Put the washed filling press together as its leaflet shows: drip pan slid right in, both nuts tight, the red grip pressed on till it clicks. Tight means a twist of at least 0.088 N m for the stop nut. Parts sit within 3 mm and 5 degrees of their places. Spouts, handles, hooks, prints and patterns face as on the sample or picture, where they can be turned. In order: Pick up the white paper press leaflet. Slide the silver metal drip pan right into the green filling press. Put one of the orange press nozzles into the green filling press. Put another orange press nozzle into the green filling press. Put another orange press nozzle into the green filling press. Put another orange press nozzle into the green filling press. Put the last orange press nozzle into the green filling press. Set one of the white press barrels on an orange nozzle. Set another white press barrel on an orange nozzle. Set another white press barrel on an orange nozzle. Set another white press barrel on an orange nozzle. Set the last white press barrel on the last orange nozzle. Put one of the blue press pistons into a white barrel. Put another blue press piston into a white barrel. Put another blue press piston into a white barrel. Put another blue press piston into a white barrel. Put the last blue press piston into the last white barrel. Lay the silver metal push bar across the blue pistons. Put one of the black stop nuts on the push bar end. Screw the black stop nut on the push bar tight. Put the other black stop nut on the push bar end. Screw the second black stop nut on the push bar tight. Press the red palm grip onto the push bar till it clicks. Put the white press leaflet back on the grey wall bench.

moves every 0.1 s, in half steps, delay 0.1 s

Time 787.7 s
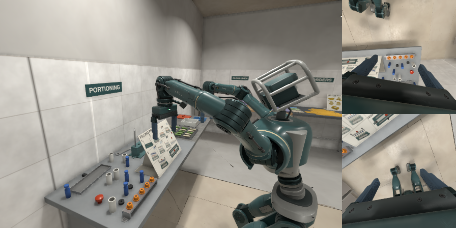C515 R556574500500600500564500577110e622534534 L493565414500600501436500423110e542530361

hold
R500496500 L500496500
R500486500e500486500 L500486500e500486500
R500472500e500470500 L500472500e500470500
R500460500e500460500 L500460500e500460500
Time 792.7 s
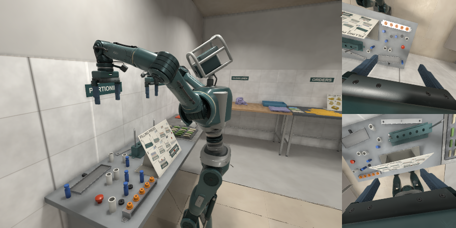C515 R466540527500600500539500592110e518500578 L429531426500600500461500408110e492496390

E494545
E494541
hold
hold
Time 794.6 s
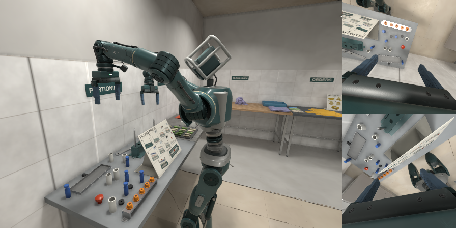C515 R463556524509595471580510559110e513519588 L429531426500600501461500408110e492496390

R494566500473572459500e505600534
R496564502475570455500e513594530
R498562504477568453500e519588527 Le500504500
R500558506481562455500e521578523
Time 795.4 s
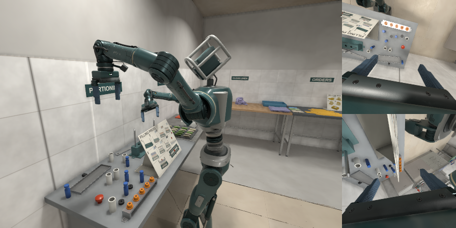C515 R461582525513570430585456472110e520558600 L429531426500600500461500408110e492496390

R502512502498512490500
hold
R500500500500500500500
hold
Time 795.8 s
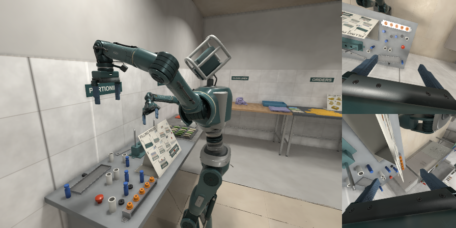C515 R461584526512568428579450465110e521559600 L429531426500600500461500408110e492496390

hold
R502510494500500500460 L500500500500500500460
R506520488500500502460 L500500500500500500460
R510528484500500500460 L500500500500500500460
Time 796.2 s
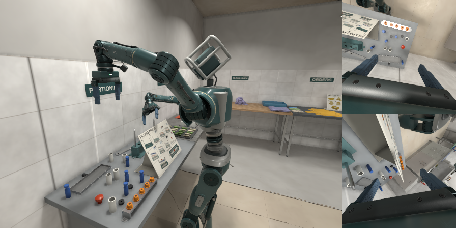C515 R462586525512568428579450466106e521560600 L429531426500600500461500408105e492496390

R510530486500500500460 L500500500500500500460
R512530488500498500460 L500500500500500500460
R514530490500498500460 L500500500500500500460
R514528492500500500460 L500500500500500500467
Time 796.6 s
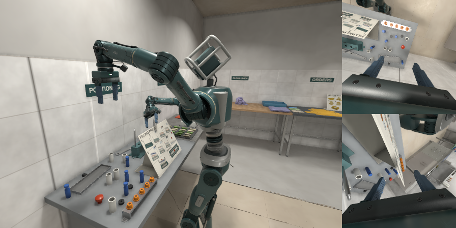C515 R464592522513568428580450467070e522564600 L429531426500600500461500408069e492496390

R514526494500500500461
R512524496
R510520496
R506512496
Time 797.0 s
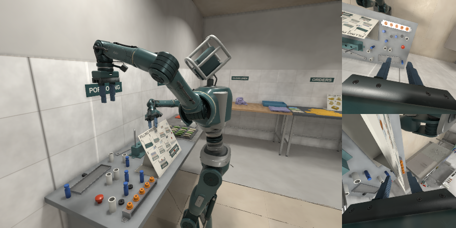C515 R467598521512568428580450466034e524567601 L429531426500600500461500408040e492496390

hold
R500500500
R500500500500500500474
hold
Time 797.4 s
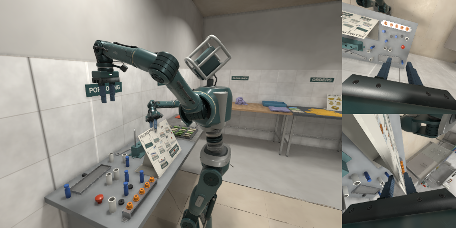C515 R468599521513568428580450466024e524567601 L429531426500600500461500408040e492496390

hold
hold
hold
hold
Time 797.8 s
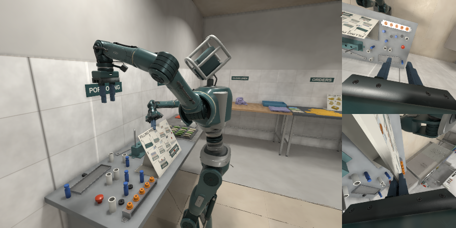C515 R468599521512568428580450466003e524567601 L429531426500600500461500408040e492496390

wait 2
R500498500
R500492500
R500482500
R500468502
R500456502
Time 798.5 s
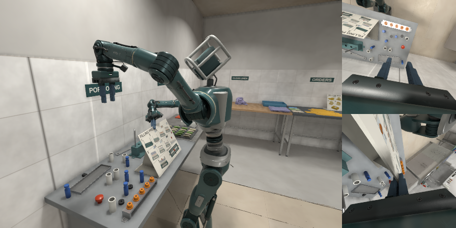C515 R468596521512568428580450466003e524565601 L429531426500600500461500408040e492496390

R500448500
R500446500
R502446500
R500446500
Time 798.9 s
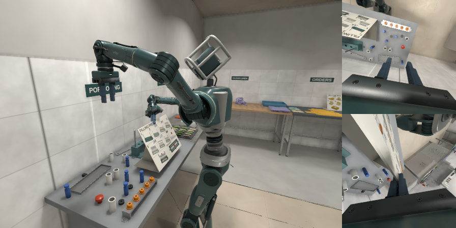C515 R468585521512568428580450466003e522560602 L429531426500600500461500408040e492496390

R500450500
R502458502
R506472512
R511484526
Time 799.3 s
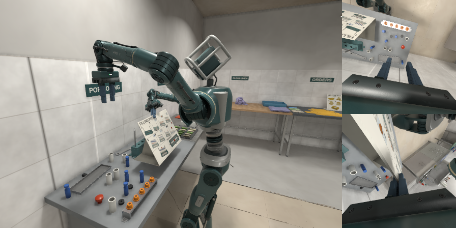C515 R468576521512568428580450466003e522556602 L429531426500600500461500408040e492496390

R519488543
R526490557
R540488571
R548488581
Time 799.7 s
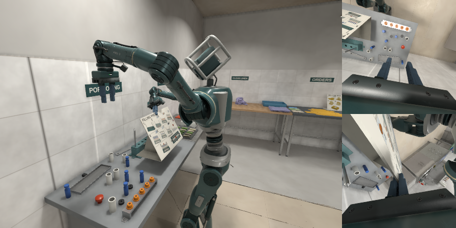C515 R473573531512568428580450466003e530556609 L429531426500600501461500408040e492496390

R557488588
R563490588
R567494586e587490537
R570496584e593484533
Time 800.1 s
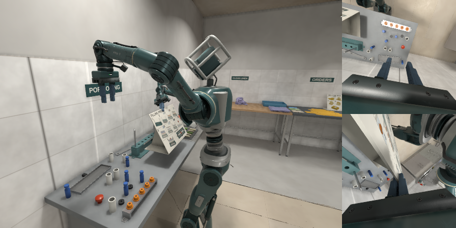C515 R485571550512568428580450466003e548554618 L429531426500600501461500408040e492496390

R574500580
R578502578
R582506572
R586508569
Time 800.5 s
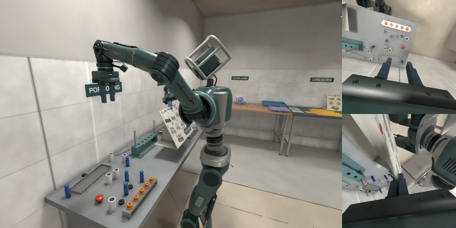C515 R502571568512568428580450466003e569552622 L429531426500600501461500408040e492496390

R588512565
R590516561
R592520555
R595522551
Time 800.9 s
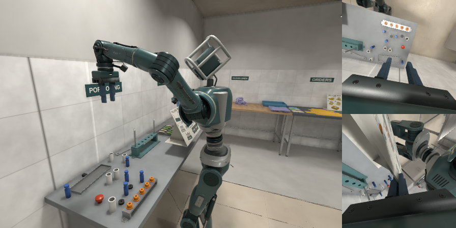C515 R519573580512568428580451466003e586548621 L429531426500600501461500408040e492496390

R597526543
R599530537
R599536531
R599540525
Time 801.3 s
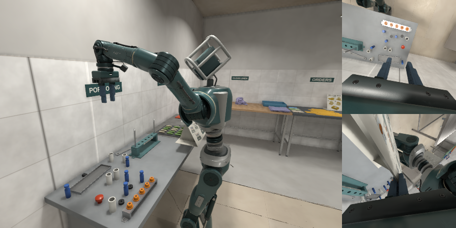C515 R542580590511568428580451466003e611536612 L429531426500600501461500408040e492496390

R602544513e555464458
R596546505e549472457
R588546499500498498500
R576544492
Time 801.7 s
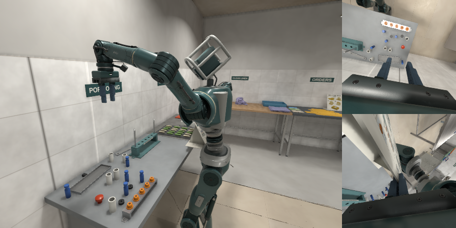C515 R561589593512568428580451466003e621530604 L429531426500600500461500408040e492496390

R560538490
R544530489
R530520491
R518512495
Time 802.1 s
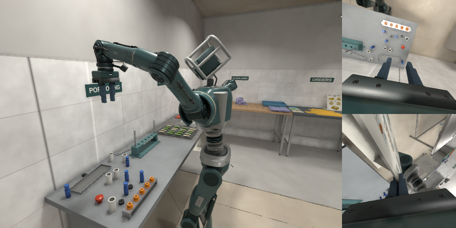C515 R574597591512568428580450467003e626526598 L429531426500600500461500408040e492496390

R508506498
hold
hold
hold
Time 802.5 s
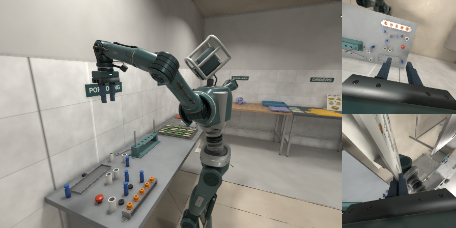C515 R577599590513568428580450467003e627525597 L429531426500600500461500408040e492496390

R498504500 L500504500
R500516500e502520500 L500518500e502516500
R500534500e502538498 L500534500e502534500
R500544500e500546500 L500546500e500546500
R500548500e498544502 L500550500e500546498
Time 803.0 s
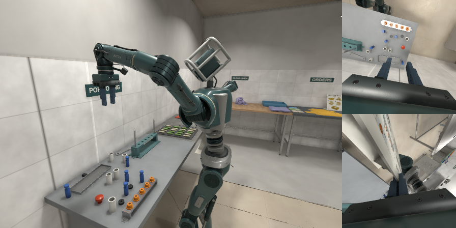C515 R577605590513568428580450467003e627532597 L429537426500600501461500408040e492502390

R500546500e500544502 L500548500e500544498
R500536500e502540498 L500536500e500540500
R500520500e504528496 L500520500e500528504
hold
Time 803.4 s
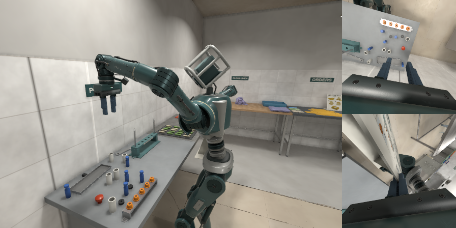C515 R577614590513568428580450467003e627540597 L429546426500600500461500408040e492511390

hold
hold
hold
hold
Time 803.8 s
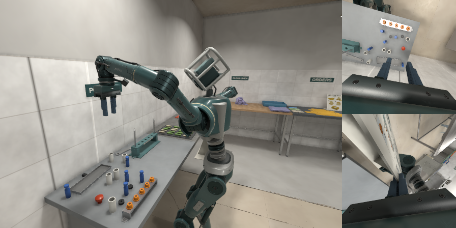C515 R577614590513568428580450467003e627540597 L429546426500600500461500408040e492511390

L500500498
L500500490500498500500
L499502478502494502500
L497506462504490504500
L497508450504488504500
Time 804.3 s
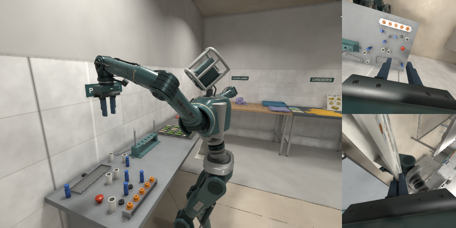C515 R577614590513568428580450467003e627540597 L429546423499600501464501407040e494513387

L498512438504484506500e523522469
L498520430504482506500e525530463
L498528426506482506500e523540459
L498540424508480504500e521550457
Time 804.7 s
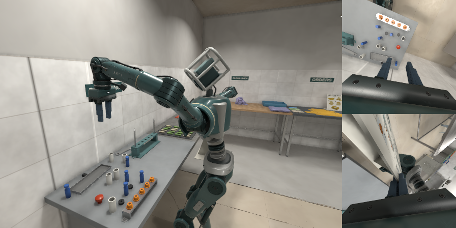C515 R577614590513568428580450467003e627540597 L429549411495600504474503404040e497517381

L498550426510480502500e517560458
L496560434510482502500e513568462
L492570446508484500500e507574468
L489578462508488500500e497580474
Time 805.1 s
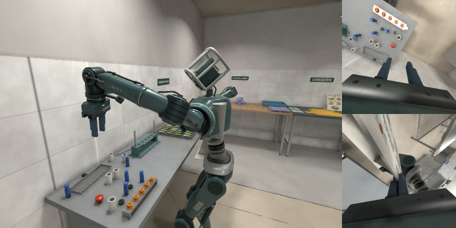C515 R577614590513568428580450467003e627540597 L428561394491599511489510401040e501534371

L483584479508492498500e489584482
L476586499508494498500e478582491
L469582519506498500500e470578499
L463574539504504502500
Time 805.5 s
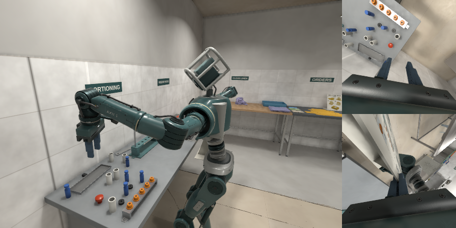C515 R577614590512568428580450467003e627540597 L423579391491598517495517402040e497552368

L458564557502508502500e451568521
Re496496502 L454552569500510504500e445558530
L452538581498512506500e443544536
L453522587496514508500e441532542
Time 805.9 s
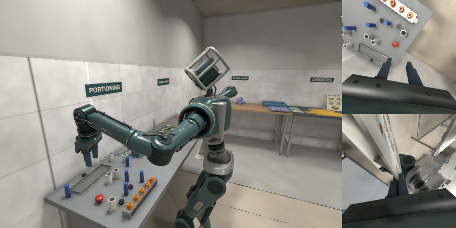C515 R577614590513568428580450467003e627540597 L414592404490598519488518402040e486565375

L455510587494516510500e445524544
L457500585492516512500e449512544
L464492581492514512500e453500543
L468484575492512514500e459498541
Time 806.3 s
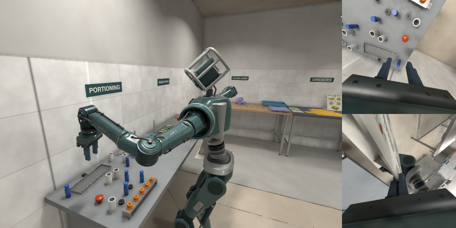C515 R577614590513568428580450467003e627540597 L405594423485598515476511404040e474568384

L474482565492512514500e465496537
L478482555492510510500e471494533
L483484544494508508500e477488525
L489486532496506508500
